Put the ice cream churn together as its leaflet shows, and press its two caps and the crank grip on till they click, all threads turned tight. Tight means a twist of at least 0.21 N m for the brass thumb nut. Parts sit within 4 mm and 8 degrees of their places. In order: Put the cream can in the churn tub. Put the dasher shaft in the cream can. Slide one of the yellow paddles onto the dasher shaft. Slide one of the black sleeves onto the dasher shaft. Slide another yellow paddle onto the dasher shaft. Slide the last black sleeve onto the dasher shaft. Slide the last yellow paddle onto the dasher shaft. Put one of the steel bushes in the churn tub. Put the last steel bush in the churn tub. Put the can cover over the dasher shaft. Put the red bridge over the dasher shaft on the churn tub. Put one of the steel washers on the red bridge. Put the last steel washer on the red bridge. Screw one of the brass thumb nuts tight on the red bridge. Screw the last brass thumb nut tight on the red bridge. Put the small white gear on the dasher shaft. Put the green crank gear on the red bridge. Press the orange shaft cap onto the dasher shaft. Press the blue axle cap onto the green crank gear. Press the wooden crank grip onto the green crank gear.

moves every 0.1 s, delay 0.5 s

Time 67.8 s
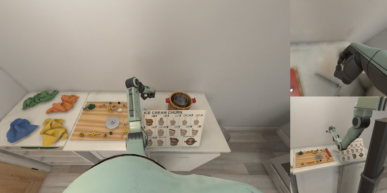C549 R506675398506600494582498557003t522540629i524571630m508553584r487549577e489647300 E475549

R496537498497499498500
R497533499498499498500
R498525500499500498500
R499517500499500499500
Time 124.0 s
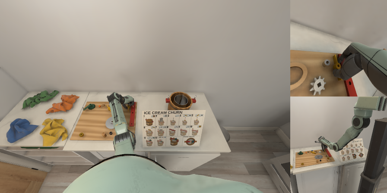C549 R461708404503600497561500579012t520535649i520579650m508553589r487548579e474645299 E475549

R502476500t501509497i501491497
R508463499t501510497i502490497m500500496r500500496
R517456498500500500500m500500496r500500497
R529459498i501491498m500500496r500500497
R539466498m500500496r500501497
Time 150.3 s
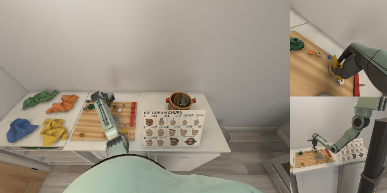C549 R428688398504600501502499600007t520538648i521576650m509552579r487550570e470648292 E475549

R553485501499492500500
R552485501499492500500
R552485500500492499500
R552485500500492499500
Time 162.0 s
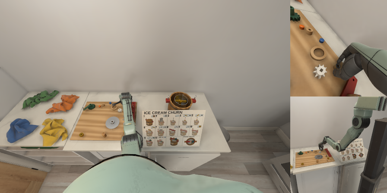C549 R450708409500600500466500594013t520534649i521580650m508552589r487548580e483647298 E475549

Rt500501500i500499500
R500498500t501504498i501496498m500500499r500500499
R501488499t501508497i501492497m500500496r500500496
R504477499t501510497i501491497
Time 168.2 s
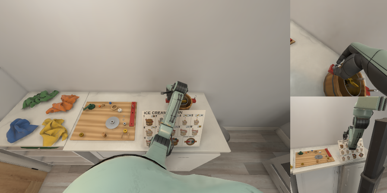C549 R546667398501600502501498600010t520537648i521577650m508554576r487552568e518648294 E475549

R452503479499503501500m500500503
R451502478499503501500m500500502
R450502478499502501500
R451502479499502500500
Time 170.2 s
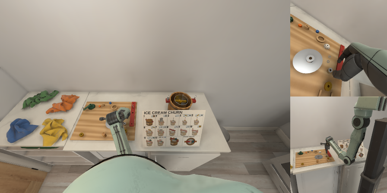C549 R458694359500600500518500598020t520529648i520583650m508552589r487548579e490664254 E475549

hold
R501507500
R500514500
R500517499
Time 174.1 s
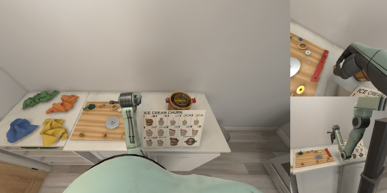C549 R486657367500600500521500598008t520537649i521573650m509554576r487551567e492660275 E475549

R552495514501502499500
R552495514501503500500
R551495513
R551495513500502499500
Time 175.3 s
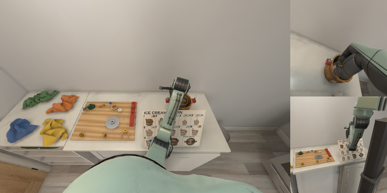C549 R555651386500600500529500596008t520537649i521573650m509554576r487551567e522646295 E475549

R551495514501502499500
R549496513500502499500
R542501511501502499500
R532508509501502499500
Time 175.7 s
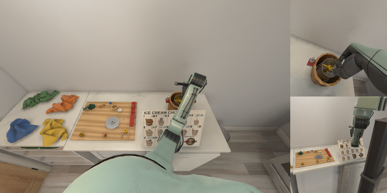C549 R578649392499600500531500595008t520537649i521573650m509554576r487551567e534637300 E475549

R516514506
R504514502
R498509500
hold
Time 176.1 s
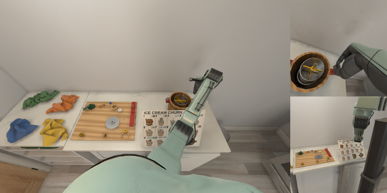C549 R599648397499600500534501594007t520537649i521573650m509554576r487551567e546624305 E475549

hold
Rt502510497r500501500
hold
hold
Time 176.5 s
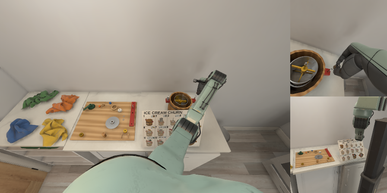C549 R604653399499600500534500594007t520537649i521573650m509554576r487551567e547623305 E475549

hold
hold
R499507500
R499513500501500499500
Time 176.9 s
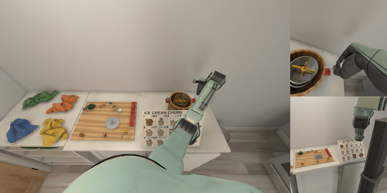C549 R604653399500600500535500594007t521538648i521573650m509554576r487551567e547624305 E475549

R500514500
R500511500500500499500
R500511500
R499512500t499509498
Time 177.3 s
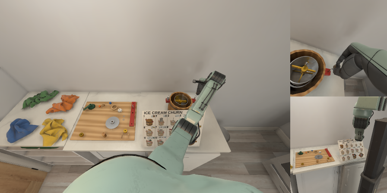C549 R604654399500600500535500594007t521538648i521573650m509554576r487552567e547624305 E475549

R499516500
R500519500
R500519500
R500517500
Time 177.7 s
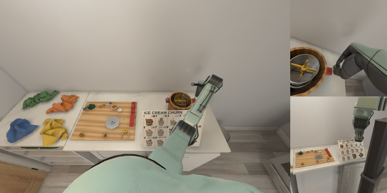C549 R604660399501600500535499594007t521538648i521573650m509554576r487552567e546626304 E475549

R500514500
R500510499
R500505499
hold
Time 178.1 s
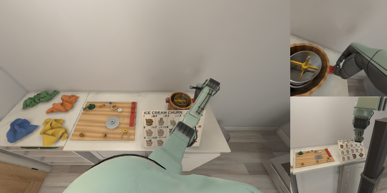C549 R604668399501600500534499594007t520537649i521573650m509554576r487552567e545628303 E475549

hold
Rt501507498i501493498
R499499500t500502499i500498499
Rt500499500i500501500
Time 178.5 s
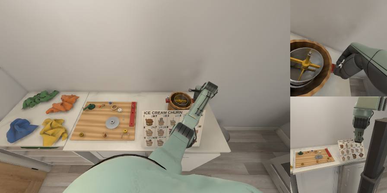C549 R604673399501600500535499594007t520538649i521573650m509554576r487552567e544629302 E475549

R500498500
R500494500t500499500
R500491500t500499500i500501500
R500493500t500497500i499503500
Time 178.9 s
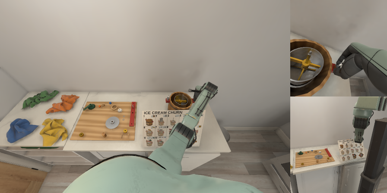C549 R604673399501600501535499594008t520537648i521574650m509554576r487552567e544629302 E475549

Rt500494500i499507500m500498503r500499503
Rt500494500i499507500m500499505r500499506
Rm499499509r500499506
Rm499499508r500499505
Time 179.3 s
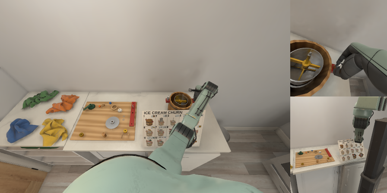C549 R604670399501600501535499594010t520535649i521575650m509554576r487552567e544629302 E475549

Rt499496501i499506501m500498504r500499503
Rt500484502i499518502m500500502r500499502
Rt500471501i500527501m500500503r500499502
Rt500467498i500533497r500499503
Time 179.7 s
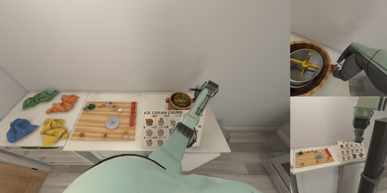C549 R604670399501600501535499594019t520529649i520583650m508553581r487550573e544628302 E475549

Rt500474497i500523496m500501503r500499503
Rr500500502
hold
hold
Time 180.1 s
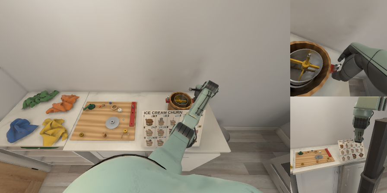C549 R604670399501600501535499594045t519513651i519602652m508552587r487549576e545628303 E475549

hold
hold
hold
hold
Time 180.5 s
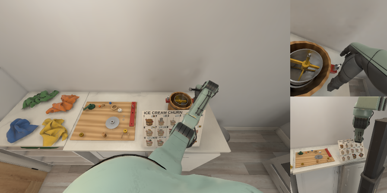C549 R604670399501600501535499594083t519487647i519625648m508553590r487548579e545628303 E475549

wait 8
R499487500t500506502i500493502
R498474499t500510502i500489502
R492461498500499500500t500512501i500487501
R482456496t500511500i500489500
R468462494500498499500t500509499i500490500
R455475492499497499500t500509500i500490498
R448491490499497500500t500508499i500490492
R446502490499497500500t500509493i501491486
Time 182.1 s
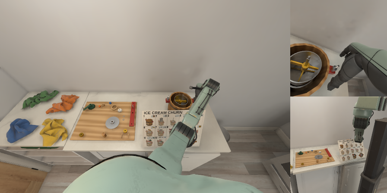C549 R603662399501600501535499594070t519495649i519615650m508553590r487548579e545628303 E475549

R446508489499496500500t501511485i502492483
R446509489499496500500t502509484i502497492
R446510489499497500500i501496496
R446510489499497500500t501504494
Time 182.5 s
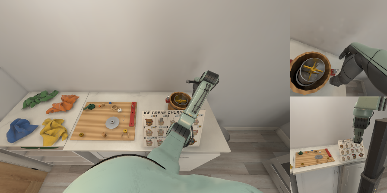C549 R588648396503600501532498595050t519507649i519600648m508553590r487548579e537634302 E475549

R445510489498496500500t499502500i500498499m500500499
R445510489499496500500t500500499i500501499m500499500
R446510489499497500500t500499500i500499499m500499500
R446509489499497500500t500501500i500497499m500500499r500500499
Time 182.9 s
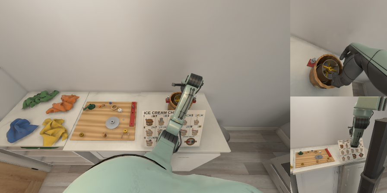C549 R564651391504600502527497596032t521521633i522591632m508553590r487548579e524644296 E475549

R446509489499496500500t500500499i500499500m500501500r500500501
R446509489499496500500t500501499i500499500r500500501
R446509489499497500500t501501498i500501500
R447509489500497500500
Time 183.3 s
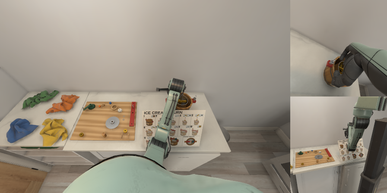C549 R541655386505600501522498597029t521523630i522589631m508552590r487548579e512652290 E475549

R447509489500497500500
R447509489499497500500
R447509489499496499500
R447509490500496499500
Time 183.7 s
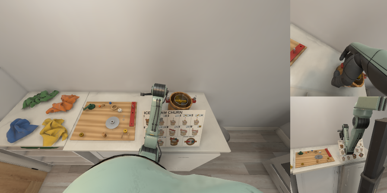C549 R517659381506600501517498598027t521523629i522587630m508553589r487548580e501656283 E475549

R447509490500497500500
R447509489500497500500
R447509489500497500500
R447509489499497500500
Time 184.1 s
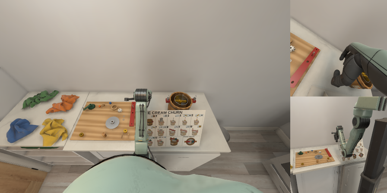C549 R494663376507600500513499599027t522524628i522588630m508553589r487548580e493659277 E475549

R447510489499497500500
R448512489500496500500
R451518490500496500500
R456526491500497500500
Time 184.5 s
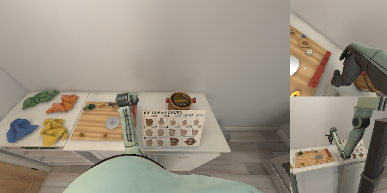C549 R471667371509600501508498600027t522524628i522588630m508553589r487548580e486660272 E475549

R465537492500498500500
R474545494
R486546497500499501500
R495542499
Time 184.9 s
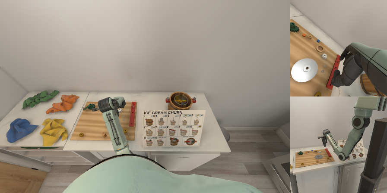C549 R447672366510599501503498600027t522524628i522588630m508553589r487548580e479660270 E475549

R500532500
R501520500
R501510500
hold
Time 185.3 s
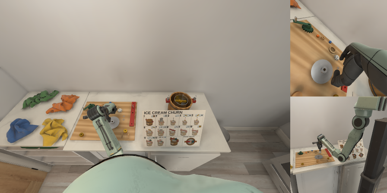C549 R433689364511599501501499600027t522524628i522588630m508553589r487548580e478661266 E475549

hold
hold
hold
R500506500
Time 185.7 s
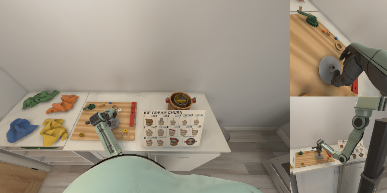C549 R432701363510599501500499600027t522524628i522588630m508553590r487548580e479662264 E475549

R500513500
R500517500
R500518500
R501515500
R500510500
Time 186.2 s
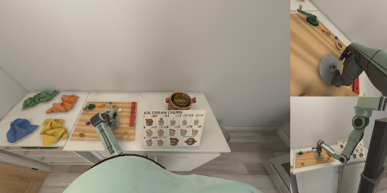C549 R432702363510600501500499600027t522524628i522588630m508553589r487548580e480662263 E475549

R500505500
hold
hold
hold
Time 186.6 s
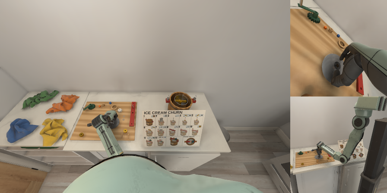C549 R432709363510599501500499600027t522524628i522588630m508553590r487548580e480662263 E475549

Rt500503500i500497500
R500501500t500505500i500495500
hold
Rt500504500i501495500
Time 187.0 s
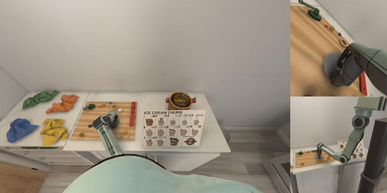C549 R432711363510599501500499600027t522524628i522588630m508553590r487548580e480662262 E475549

Ri501496500
Rt500502500i501496500
Rt500502500i500496500
Rt500503500i500501500
Rt500502499i500498499m500500499r500500499
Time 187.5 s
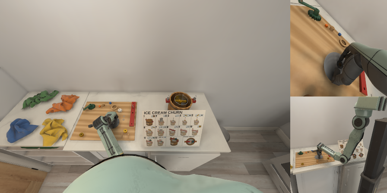C549 R432711364510599501500499600019t522529628i523582630m508553589r487548580e480662262 E475549

Rt501506498i501494498m500500496r500500496
Rt501509496i502489496
Rt501505498i501494498m500500496r500500496
Rt500505499m500500496r500500497
Rm500500496r500500497
Ri501494498m500500496r500500497
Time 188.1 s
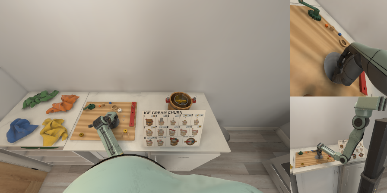C549 R432711363510599501500499600014t522532628i523579630m508553588r487549579e480662262 E475549

Rm500500496r500501497
R500498500m500500497r500501497
R500489500m500500497r500501497
R501477500
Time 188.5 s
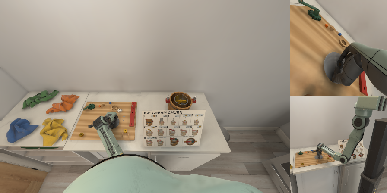C549 R432711364510599501500499600014t523533628i524579630m508553582r487549574e481662262 E475549

R504462501t500506497i501492497m500501498r500501498
R508452502
R516451504t500507497i501491496r499502499
R525456507t500508497i501489496
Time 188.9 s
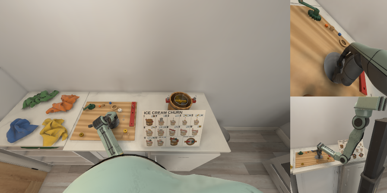C549 R433709363510599501500499600014t523533629i524579630m508553578r487550570e481662262 E475549

R536464509t501509497
R543472511t500509497
R547480512i502489495
R549485512
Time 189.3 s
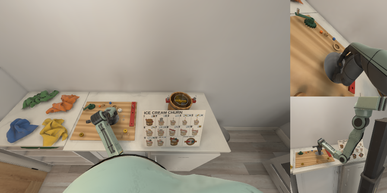C549 R436691364510600502500498600014t523534628i523579630m508554576r486551568e480661265 E475549

R550487512
R549487512
R550488513
R550487513
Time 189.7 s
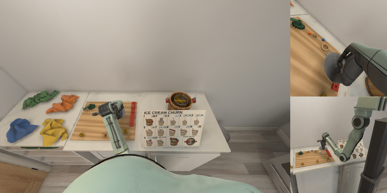C549 R454678369509600501500499600014t523533628i523578631m508554576r486552568e484661268 E475549

R550487512
R549488512
R549488512
R550488512
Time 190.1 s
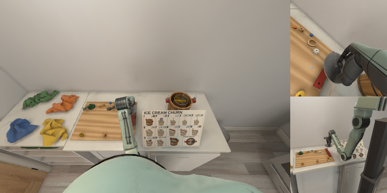C549 R476673374509600501500499600014t523533628i523578631m508554576r486552568e490661271 E475549

R550487512
R550488512
R550487512
R549487512
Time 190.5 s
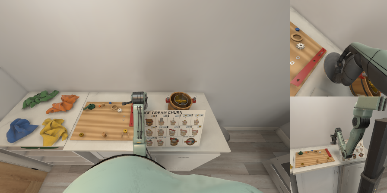C549 R498668380509600501500499600014t522533628i523578631m508554576r486552568e496659277 E475549

R549487512
R549488512
R549488512
R550487512
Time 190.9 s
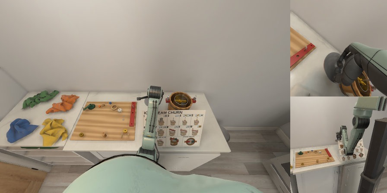C549 R520663385509600501500499600014t522533628i523578631m508554576r486552568e505655285 E475549

R550487512
R549487512
R549487511
R548489511
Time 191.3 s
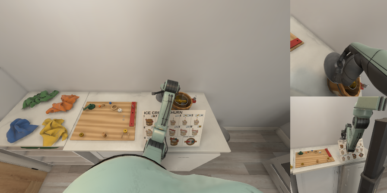C549 R542658391509600501500499600014t522533628i523578631m508554576r486552568e516649293 E475549

R540496510
R530504507
R515510504
R503512501
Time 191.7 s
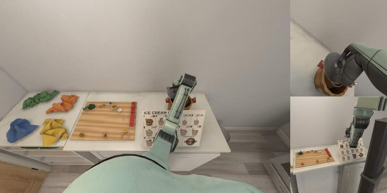C549 R564652396509600501500499600014t522533628i523578631m508554576r486552568e528639301 E475549

R498509499
hold
hold
hold
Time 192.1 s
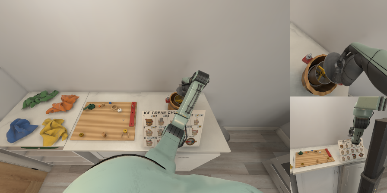C549 R577653399509600501500499600014t522533628i523578631m508554576r486552568e535633303 E475549

hold
hold
hold
hold
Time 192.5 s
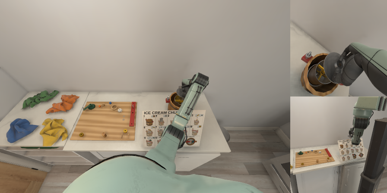C549 R578656399510600501500499600014t522533628i523578631m508554576r486552568e535635303 E475549

R499506499502500499500
R499512499503500498500
R499514499
R499513500501500499500
R499515500
